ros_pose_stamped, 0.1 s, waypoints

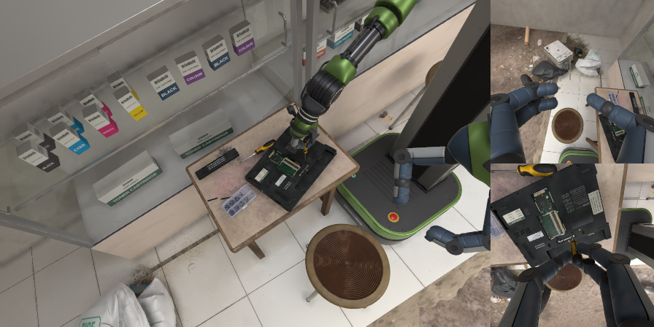R 440 -175 815, -4 -3 -100, -100 -3 5, 0, tips 0 -8 145, 12 14 146, -12 6 146. L 558 202 1234, 76 0 -64, 1 -100 1, 38, tips 0 28 129, 12 -27 130, -12 -27 130. Camera 734 207 1608, -10 -48 -87, -84 51 -18
right_pose: {position: {x: 0.4398, y: -0.1745, z: 0.8145}, orientation: {x: 0.719, y: -0.695, z: -0.005, w: 0.027}}
right_gripper: {position: 0.0004}
right_thumb: {thumb_x: 0.0000, thumb_y: -0.0078, thumb_z: 0.1447}
right_index: {index_x: 0.0115, index_y: 0.0136, index_z: 0.1463}
right_middle: {middle_x: -0.0115, middle_y: 0.0058, middle_z: 0.1463}
left_pose: {position: {x: 0.5577, y: 0.2017, z: 1.2344}, orientation: {x: 0.907, y: 0.004, z: 0.422, w: 0.001}}
left_gripper: {position: 0.0376}
left_thumb: {thumb_x: 0.0000, thumb_y: 0.0280, thumb_z: 0.1295}
left_index: {index_x: 0.0115, index_y: -0.0266, index_z: 0.1302}
left_middle: {middle_x: -0.0115, middle_y: -0.0266, middle_z: 0.1302}

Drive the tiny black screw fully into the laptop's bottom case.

right_pose: {position: {x: 0.4405, y: -0.1749, z: 0.8095}, orientation: {x: 0.719, y: -0.695, z: -0.005, w: 0.027}}
right_gripper: {position: 0.0000}
right_thumb: {thumb_x: 0.0000, thumb_y: -0.0024, thumb_z: 0.1425}
right_index: {index_x: 0.0115, index_y: 0.0036, index_z: 0.1430}
right_middle: {middle_x: -0.0115, middle_y: 0.0051, middle_z: 0.1461}
left_pose: {position: {x: 0.5579, y: 0.2020, z: 1.2335}, orientation: {x: 0.908, y: 0.004, z: 0.419, w: 0.002}}
left_gripper: {position: 0.0373}
left_thumb: {thumb_x: 0.0000, thumb_y: 0.0282, thumb_z: 0.1296}
left_index: {index_x: 0.0115, index_y: -0.0267, index_z: 0.1301}
left_middle: {middle_x: -0.0115, middle_y: -0.0271, middle_z: 0.1300}
